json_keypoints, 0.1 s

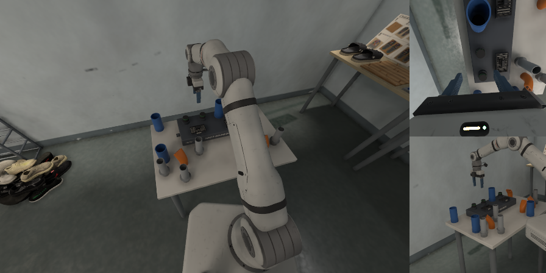R 691 241 220, 0 0 -100, -95 -32 0, 73. Base. Camera -2 155 753, 62 4 -79, 6 -100 0
{"arm": {"points": [691.5, 240.7, 340.2, 735.2, 255.8, 220.1, 647.3, 226.1, 220.2]}, "base": [0.0, 0.0, 0.000]}

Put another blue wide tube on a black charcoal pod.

{"arm": {"points": [678.5, 299.1, 321.8, 710.2, 333.4, 201.9, 645.3, 267.0, 201.7]}, "base": [0.1, 0.0, 0.000]}
